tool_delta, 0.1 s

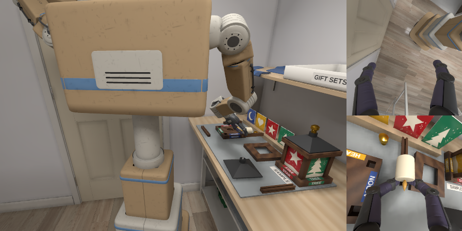R 406 470 910, 64 76 -11, 23 -33 -92, 12, tips 0 -15 145, 0 13 146. L -394 135 911, 0 100 -1, 59 -1 -81, 126, tips 0 75 146, 0 -74 147. Base. Camera 543, 0 36 93, 100 1 0

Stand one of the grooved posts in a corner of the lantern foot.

R530488473501506456489t500524488i500465479 L500500500 B500500500
